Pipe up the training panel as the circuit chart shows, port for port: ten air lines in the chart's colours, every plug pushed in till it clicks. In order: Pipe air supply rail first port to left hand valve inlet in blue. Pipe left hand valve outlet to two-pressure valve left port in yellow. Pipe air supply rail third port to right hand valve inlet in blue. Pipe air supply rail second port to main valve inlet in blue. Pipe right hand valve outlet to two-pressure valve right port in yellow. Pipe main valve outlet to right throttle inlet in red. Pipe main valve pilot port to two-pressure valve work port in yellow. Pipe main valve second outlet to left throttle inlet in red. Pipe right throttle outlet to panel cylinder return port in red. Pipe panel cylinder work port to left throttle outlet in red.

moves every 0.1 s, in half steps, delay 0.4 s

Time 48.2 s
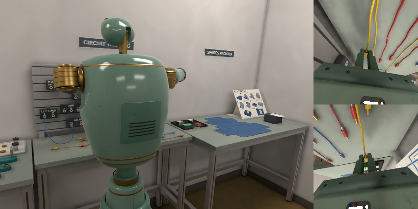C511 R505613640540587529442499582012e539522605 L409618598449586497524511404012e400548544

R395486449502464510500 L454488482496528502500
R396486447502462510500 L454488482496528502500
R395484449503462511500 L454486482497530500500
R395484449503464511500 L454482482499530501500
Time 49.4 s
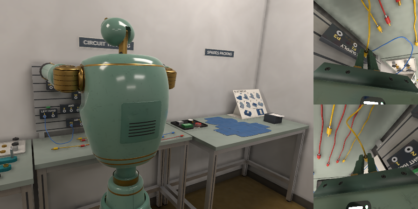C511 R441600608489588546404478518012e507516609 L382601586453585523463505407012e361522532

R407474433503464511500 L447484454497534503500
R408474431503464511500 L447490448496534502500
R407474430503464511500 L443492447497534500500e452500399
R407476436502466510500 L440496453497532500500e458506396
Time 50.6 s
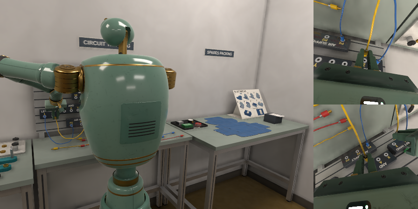C511 R385587577445579527421461453012e474518598 L349594567474586544413499450012e333515486

hold
hold
hold
L493498507500504500500
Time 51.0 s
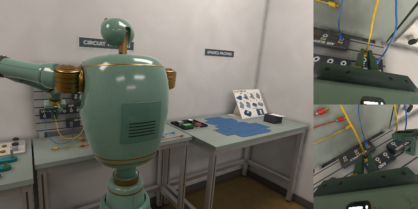C511 R384587578444579526421460453012e474519598 L348594568474586544414499450012e333515486

L485496516499508499500
L482494519499508499500
L484494520
L488498519
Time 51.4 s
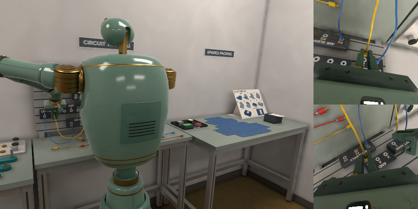C511 R384587578444579526421460453012e474519598 L348594568474586544413499450012e333515486

L491500516
hold
L497498506
hold
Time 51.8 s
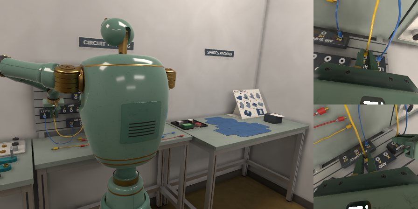C511 R384587578444579526421460453012e474519598 L344593572477587544411500454012e333515487

hold
hold
hold
hold
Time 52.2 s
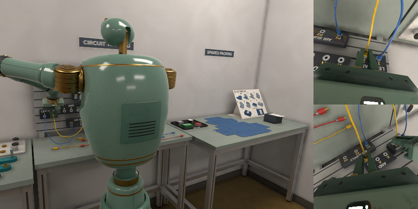C511 R384587578444579526421460453012e474519598 L344593573477587544411500453012e334515488

L495500512501502501500
L491500519
L487498526503500503500
L484498532506500503500
R499502504500500500500
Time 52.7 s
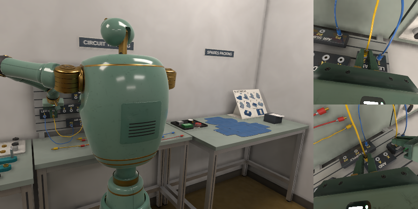C511 R385587578444579526421460453012e474519598 L343594573477587544411499454012e334515488

hold
L489498520
hold
hold
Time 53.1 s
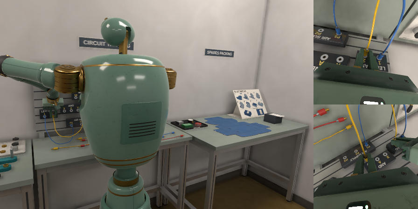C511 R385587578444579526421460453012e474519598 L342594575477587543411500453012e334515490

L496498510
L500498503
L503498503
R500498500 L503498503503502503510
L503498503503502503507
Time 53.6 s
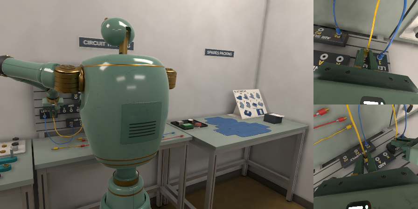C511 R385587578444579527421460453012e474519598 L342594575477587543412500453012e334515490

hold
hold
hold
L501502496
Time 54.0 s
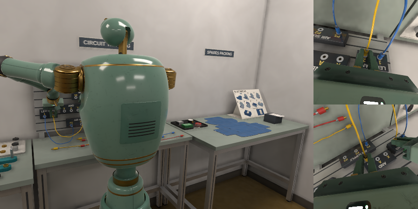C511 R384587579444579526421460453012e474518598 L343594575476586545411499454021e334515490

L504504493
hold
hold
hold
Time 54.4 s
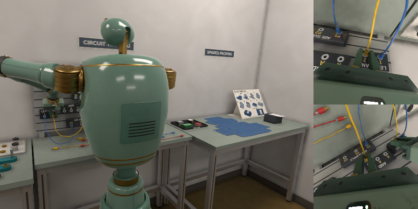C511 R384587579444579526421460453012e474518598 L343594575476586545411499454019e334515489

L501500499500500500481
hold
hold
hold
hold
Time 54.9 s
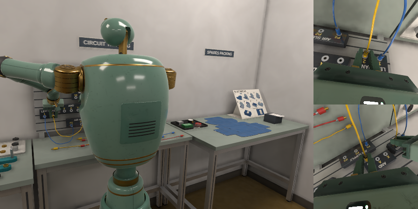C511 R384587578444579526421460453012e474518598 L343594574476586545411499454018e334515488

hold
L501498501
L499498507
L495498514
L489500520504504501500
L487500526509506502500
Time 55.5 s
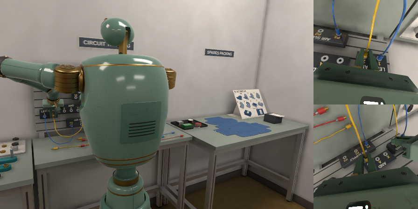C511 R384587578444579526421460453012e474518598 L343594574475586545411499454012e334515488

L487500526503500500500
L488498525496494499500
hold
L491498519503504503500
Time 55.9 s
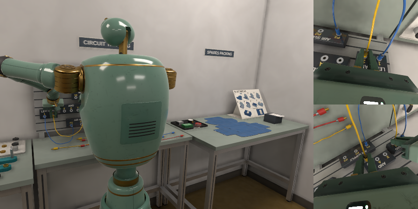C511 R385587578444579527421460453012e474518598 L343594574476586545411499454012e334515489

L491500519509506502500
hold
L491500519507502504500
hold
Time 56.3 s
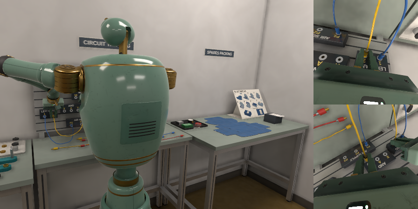C511 R385587578444579526421460453012e474519598 L342594575476588541412499452012e335515491

hold
L496500510
L501498501
L503498500
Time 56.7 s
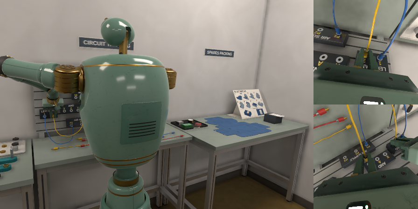C511 R385587578444579527421460453012e474519598 L342594575477587543412499453012e334515490

L504498501501502501514
hold
hold
hold
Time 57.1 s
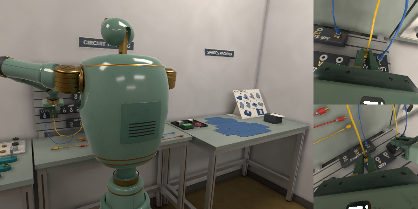C511 R384587579444579526421460453012e474519598 L342594575476586544412499453012e334515490

L500498497
L504492490
R500498497 L508482483
R490500490 L512466470
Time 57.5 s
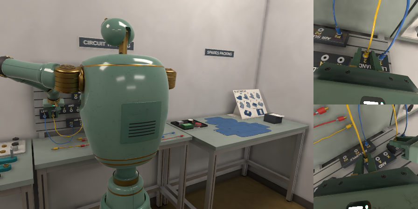C511 R385587579444579526421460453012e474518598 L343594575476586545411499454026e334515490

R474502484 L511454456500498500500
R445504474 L495450446501496499500
R421504465 L476458440500496497500
R415504459500500503500 L465474435499496499500e494510415
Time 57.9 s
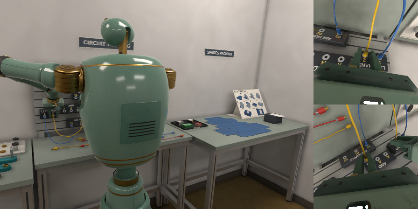C511 R384587578444579526421460453012e473519598 L344592573476586545411499454026e333514486

R422504463 L465488435499496499500e497522418
R444502489 L477496457500496500500
R467500515 L491500481
R484500520 L498500496
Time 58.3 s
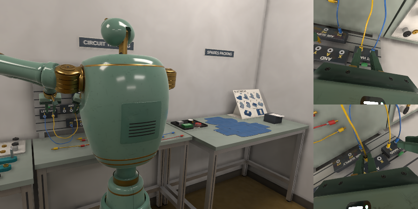C511 R374588574445579526421460453012e464521592 L343583563475586545412500452026e332511475

L500500500
R500498500
hold
hold
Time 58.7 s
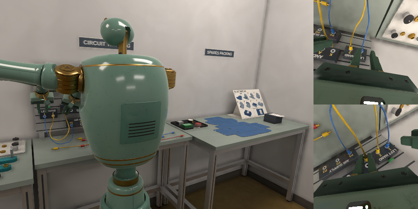C511 R361589571444579526421460453012e456524584 L337582554475586545413500450026e332514463

hold
hold
hold
hold
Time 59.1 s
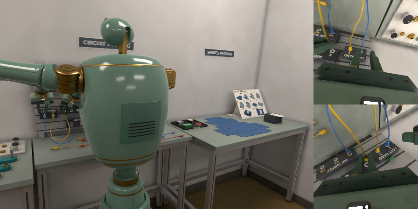C511 R360589572444578526422459453012e456525584 L337582554474586545413500450026e332515463

hold
hold
hold
R500498508
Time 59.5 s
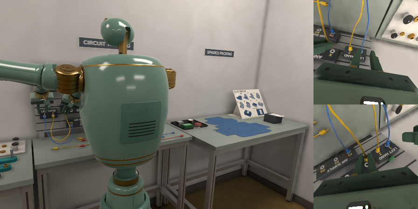C511 R360589572444578526422459453012e456525584 L337582554474586544413500450026e332515463

R501496520
R498496523
R495498523
R492498517
R493498513
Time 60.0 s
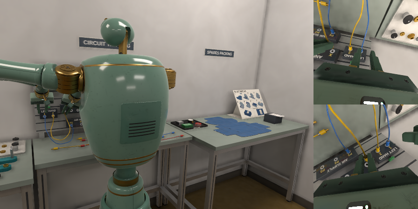C511 R360589573444578526422459453012e456525584 L337582554474586544413500450026e332515463

R496498507
R497498506
hold
hold
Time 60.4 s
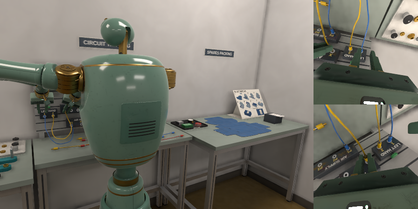C511 R359589578444578526421459454012e456525585 L337582554474586544413500450026e332515463

hold
hold
R495498512
R489498520
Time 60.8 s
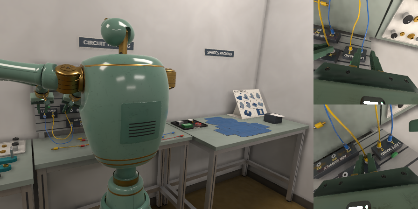C511 R359589578444579526421459453012e456525585 L337582554474586544413500450026e332515463

R487498523
R486498527506502503500
R487498529
hold
hold
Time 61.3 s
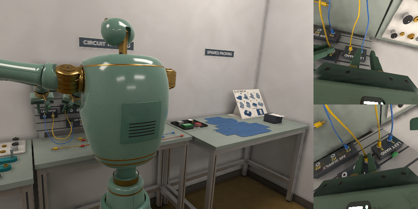C511 R358589579444579525421459453012e456526584 L337582553474586545413500450026e332515463

hold
hold
hold
R497500506
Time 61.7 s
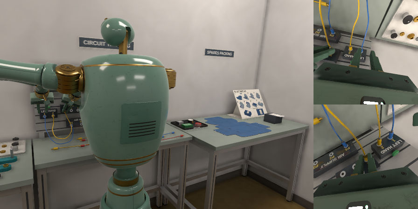C511 R357589581444579526421460453012e456526584 L337582553474586545413500450026e332515463

R500500500
R501500499
R501500499500500500514
hold
R501498499
hold
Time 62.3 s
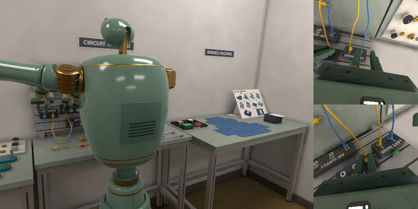C511 R357589581444578527421460453012e456526584 L337582554474586544413500450026e332514463

R503496500
R510492495
R524486492500504500500 L504498498500496500500
R552482499500512497500 L508498497500488500500
R578482513498518496500 L514498494500480500500
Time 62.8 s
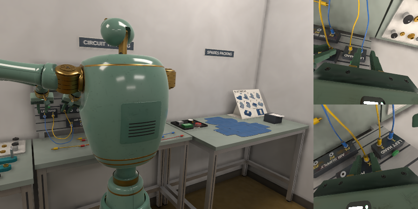C511 R357589581444578527421460453026e456526584 L337582554475586544413500450026e332515463

R596488532495526493500 L518496489500472500500
R604496544495532490500e553474540 L521496489500466500500
R604504553497536489500 L522496488500464500500
R603508557497536489500 L525498488500464500500
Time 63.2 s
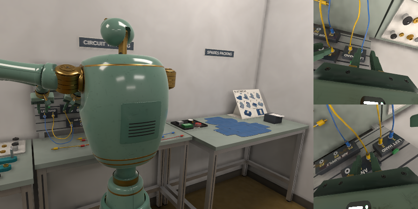C511 R365586580446579530419460457026e461520589 L338582553472586543416500445026e332514464

R606512557497538489500 L529500486500462500500
R608516551497538489500 L535504486500462500500
R608520542497538489500 L543506486500462500500
R610524534497538489500 L549510485499462501500
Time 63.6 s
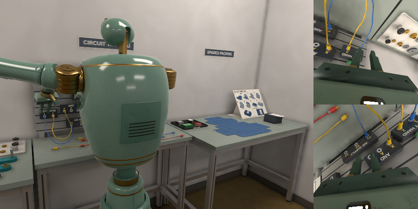C511 R383585588457582538410464475026e470516595 L342581551464586536430501429026e332513469

R613528525495538487500 L557514485497462500500
R612530517495538487500 L563516485499462499500
R614534510497538489500 L570520483500464500500
R615536503497538489500e547516517 L576522483500464500500
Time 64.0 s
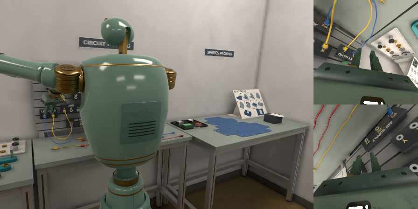C511 R405588599474585545405470500026e481513601 L349582548456586525452501412026e333511480

R613538496497536489500 L579526483500464500500
R613540493497536489500 L580528484500464500500
R613540490497536489500 L577534487499464499500
R613538490497536489500 L573538489500464497500e545538569
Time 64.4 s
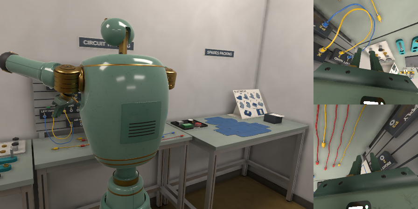C511 R428595603493588547406478527026e490513605 L362586545451586512478500403026e337511497

R614538491495536487500 L566542493501464499500e545536561
R616534493495538487500 L561544493500464500500e542546549
R614530494497538489500 L557550498500464500500e538562538
R613530493497536489500 L550554499500464500500
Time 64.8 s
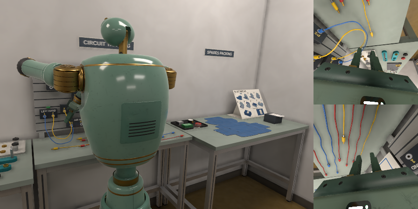C511 R455603601513589544416486553026e503518608 L381593542450586496508500400026e348519519

R606526494497534489500 L541554503501466499500
R595522498498530490500 L534552504501470499500
R569514499498522493500 L521540503501478499500e519530509
R545508498498514496500 L511526502501486499500e513512507
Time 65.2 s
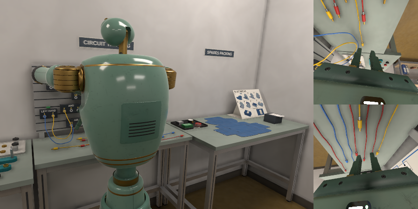C511 R478610600531588535433494574026e517522609 L393603541452586483534500406026e357531528

R521504498500508497500 L504512501
hold
L500500500500500500500
L500498500
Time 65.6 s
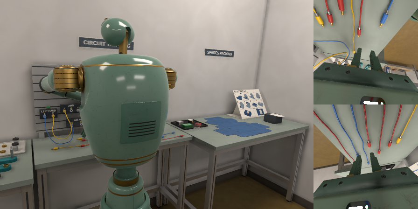C511 R495614600541587527447499585026e526524608 L399612542457586475551500414026e361538530

R500498500
B500494500
B500484500
B500473500
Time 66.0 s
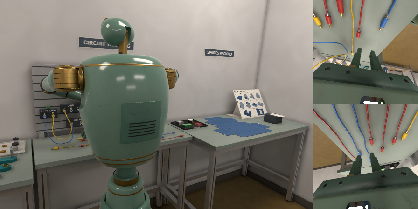C511 R497615600543586526450500586026e527524608 L400614542458587474553500415026e362539530

R506502503499500501500 B500464500
B500456500
B500451499
B500450499
